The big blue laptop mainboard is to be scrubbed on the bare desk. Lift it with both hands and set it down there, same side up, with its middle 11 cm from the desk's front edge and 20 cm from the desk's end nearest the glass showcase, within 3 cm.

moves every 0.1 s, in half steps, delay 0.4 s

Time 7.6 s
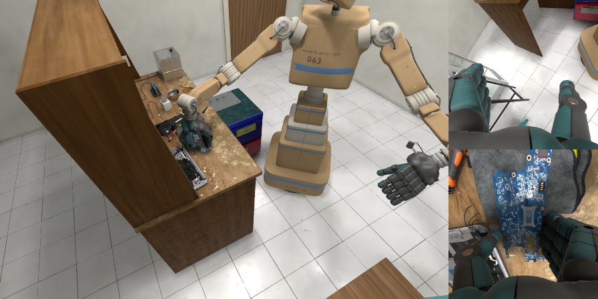C548 R445733473500600500593500536089t500441681i543555684m514555684r486555684l457555684e497668539 L658718386426568498537544582156t500597680i543407683m514407683r486407683l457407683e718678471

Rt500504500i500495500m500495500r500495500l500495500
Rt500505500i500495500m500495500r500495500l500495500
Ri500495500m500495500r500495500l500495500
Rt500505500i500495500m500495500r500495500l500495500
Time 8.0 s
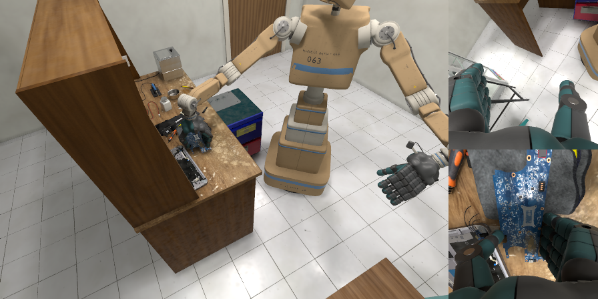C548 R445733473500600500593500536080t500444681i543550684m514550684r486550684l457550684e497668539 L658718386426568498537544582156t500597680i543407683m514407683r486407683l457407683e718678471

Rt500500499i500501500m500495500r500495500l500495500
Ri500501500m500495500r500495500l500495500
Rm500500499r500500499l500495500
Rl500495500
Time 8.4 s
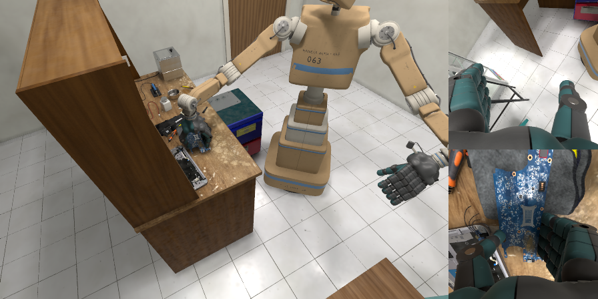C548 R446733473500600500593500536073t500447681i543546684m514546684r486546684l457546684e497668539 L658718386426568498537544582156t500597680i543407683m514407683r486407683l457407683e718678471

Rm500501500r500501500l500495500
Rt500501500
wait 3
Ri500499500l500499500
Rt500504501i500498500m500498500r500498500l500498500
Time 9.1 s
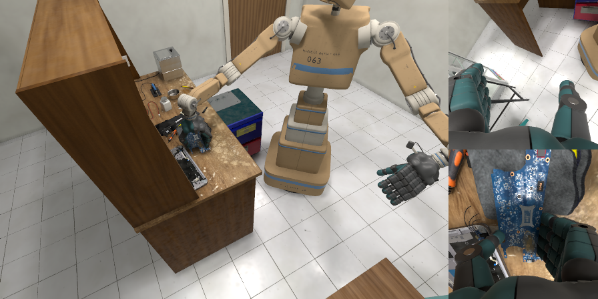C548 R445733473500600500593500536072t500447680i543545683m514545683r486545683l457545683e497668539 L658718387426568498537544582156t500597680i543407683m514407683r486407683l457407683e718678471

Rt500507500i500497499m500497499r500497499l500497499
Rt500509499i500496499m500496499r500496499l500496499
Rt500509499
Ri500496500m500496500r500496500l500496500
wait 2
R511496495t500507500 Lt500494500i500506500m500506500r500506500l500506500
R522494489t500506500i500497500m500497500r500497500l500497500 Lt500489500i500511500m500511500r500511500l500511500
R533494484t500505500 Lt500488500i500512500m500512500r500512500l500512500
R539494481t500505500 Lt500490500i500511500m500511500r500511500l500511500
R542494478t500504500 Lt500490499i500511500m500511500r500511500l500511500
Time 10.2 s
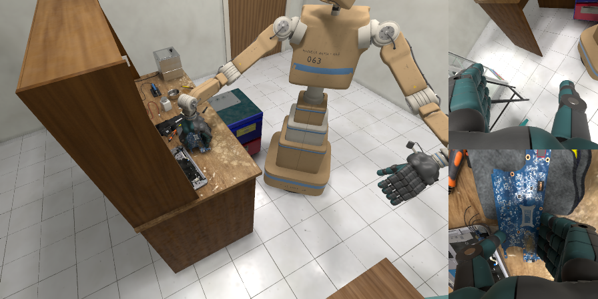C548 R447733472500600500593500536071t500447680i543545684m514545684r486545684l457545684e497668539 L658718387426568498537544582156t500594681i543410684m514410684r486410684l457410684e718678471

R541494474500498500500 L498498502t500490500i500511500m500511500r500511500l500511500
R541496472i500498500m500498500r500498500l500498500 L489502505497504503500t500490500i500511500m500511500r500511500l500511500
R541494470500496500500t500504500 L475508508493508504500t500490500i500511500m500511500r500511500l500511500
R542496468500494498500 L457518510489512507500t500490500i500511500m500511500r500511500l500511500
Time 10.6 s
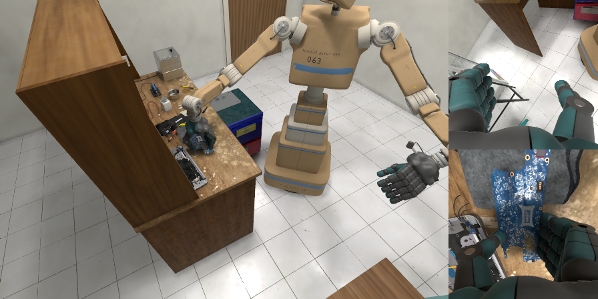C548 R453732468500600500593500536072t500447680i543545684m514545684r486545684l457545684e499671538 L658718386426568498537544582134t500583681i543423684m514423684r486423684l457423684e718678471

R544496466500494500500 L439524514487516507500t500490500i500511500m500511500r500511500l500511500
R547496461500494500500 L422528519484520510500t500490500i500511500m500511500r500511500l500511500
R548494457500492500500 L411530524480522513500t500490500i500511500m500511500r500511500l500511500
R548494457500490500500 L404532530478522513500t500490500i500511500m500511500r500511500l500511500
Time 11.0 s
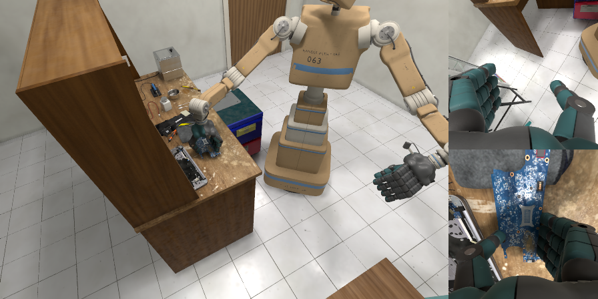C548 R462732461500600500592500539072t500447680i543545684m514545684r486545684l457545684e503673534 L652721387424566499541548578111t500572681i543436684m514436684r486436684l457436684e715681471

R550494456500488500500 L403528532476522513500t500490500i500512500m500512500r500512500l500512500
R551496462500484500500 L403524534476522513500t500490500i500512500m500512500r500512500l500512500
R553494463498480500500 L404522536476522513500t500490500i500512500m500512500r500512500l500512500
R549494471500480500500 L402518538476522513500t500489500i500513500m500513500r500513500l500513500
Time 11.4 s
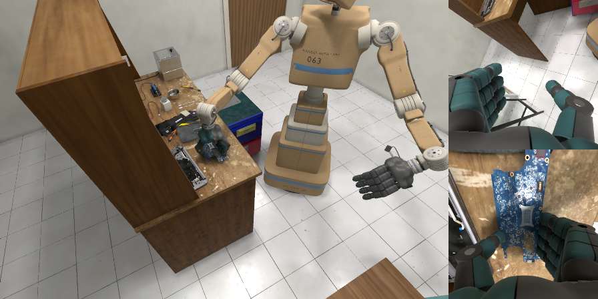C548 R472732452500600500590500544072t500447680i543545684m514545684r486545684l457545684e508674526 L633728392419559503547562563088t500562681i543449684m514449684r486449684l457449684e704687472

R548494477500478500500 L402516540476520513500t500489499i500513499m500513499r500513499l500513499
R544496484500478500500 L403512542476518513500t500488499i500507499m500507499r500507499l500507499
R541498489500478500500 L406510546477518515500t500488500i500506500m500506500r500506500l500506500
R539496491500478500500 L405506550477518515500t500488500i500504500m500504500r500504500l500504500
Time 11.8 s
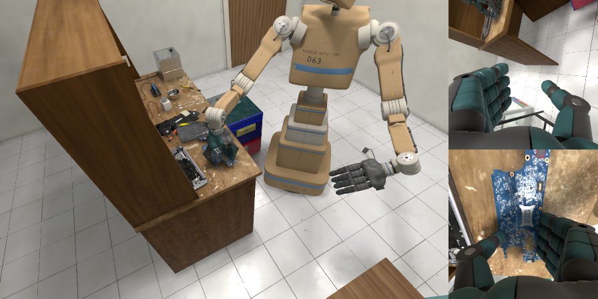C548 R482732444500600500583500556072t500447680i543545684m514545684r486545684l457545684e515675520 L612733399415551507549576542063t500552681i543463684m514463684r486463684l457463684e692693475

R536494494500478500500 L406502548478518513500t500488500
R534496498500478498500 L409498549478516513500t500498500i500501500m500501500r500501500l500501500
R533496499500478500500 L415496550478514513500t500498499i500502500m500502500r500502500l500502500
R533496499500478500500 L428496547480512513500t500496500i500501500m500501500r500501500l500501500
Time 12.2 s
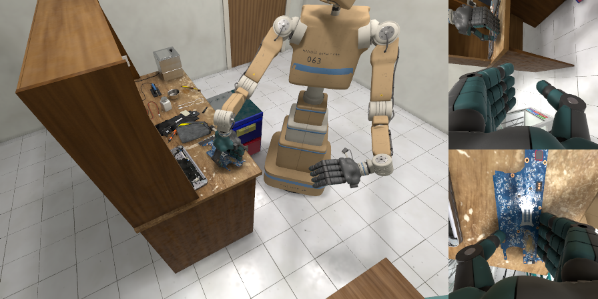C548 R492732440500600500571500571072t500447680i543545684m514545684r486545684l457545684e519678518 L587736410410543512544588518040t500538681i543472683m514472683r486472683l457472683e679697480

R534494498500476500500 L441492538484512510500t500497499
R533496501500476500500 L459494528489508507500t500497500
R533496499500478500500 L472492521493504506500t500496500
R531496499500478500500 L489496513497502503500t500498500
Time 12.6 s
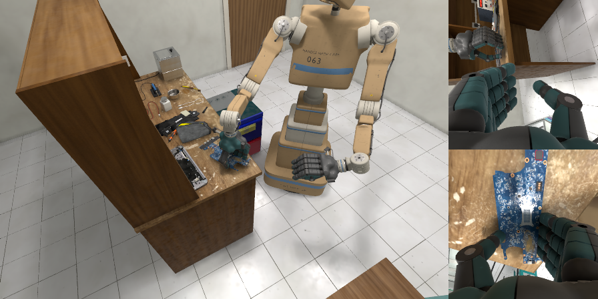C548 R498732439500600500558500582072t500447680i543545684m514545684r486545684l457545684e522680518 L570736420408536515537593500034t500534680i543474683m514474683r486474683l457474683e668698484

R531494499500478500500 Lt500498500i500501500m500501500r500501500l500501500
R529496502500482500500 Lt500500501i500499500m500499500r500499500l500499500
R525496501498484500500 Lt500498500i500501500m500501500r500501500l500501500
R516496500498488500500 Li500499500m500499500r500499500l500499500
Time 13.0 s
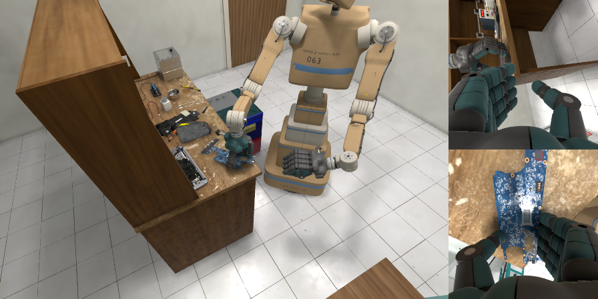C548 R505732439500600500543500591072t500447680i543545684m514545684r486545684l457545684e526683517 L564736423408535517534594494032t500531680i543474683m514474683r486474683l457474683e663699486

R513496501500492500500
hold
hold
R502494502
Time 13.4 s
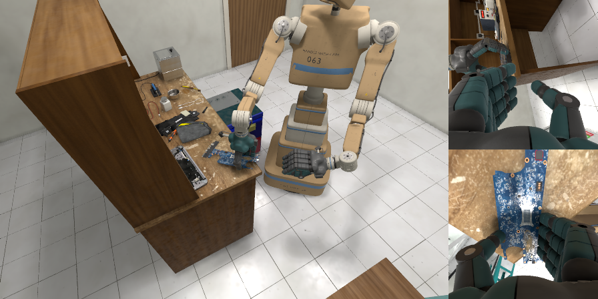C548 R509732439500600500533500595072t500447680i543545684m514545684r486545684l457545684e528685518 L564736423408535517534594494031t500530680i543474683m514474683r486474683l457474683e663698486

hold
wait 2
L503494503
L505492505
hold
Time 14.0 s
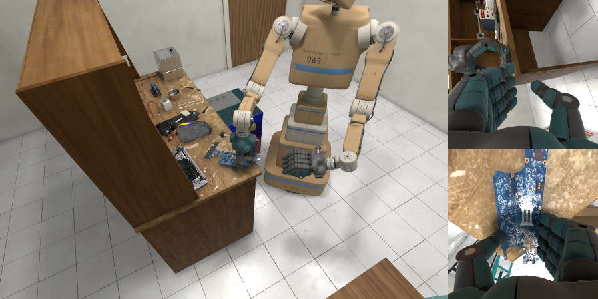C548 R509732438501600500532500595072t500447680i543545684m514545684r486545684l457545684e529685517 L564736423408535517534594494031t500530680i543473683m514473683r486473683l457473683e663698486

L503494503
hold
hold
Rt500503500i500499500m500499500r500499500l500499500
Rt500501500
